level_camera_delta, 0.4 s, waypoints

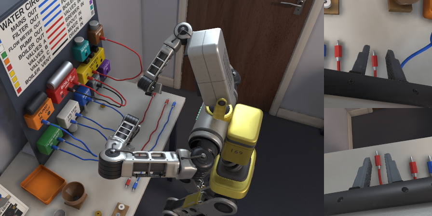R -16 1201 1200, 18 77 62, 96 0 -29, 27. L -189 1206 740, -39 77 -51, -82 -3 58, 33. Base. Camera 1265, 1 75 66, 100 -2 0

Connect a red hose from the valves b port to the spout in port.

R495510509500506500500 L505506514498494497500 B500500500
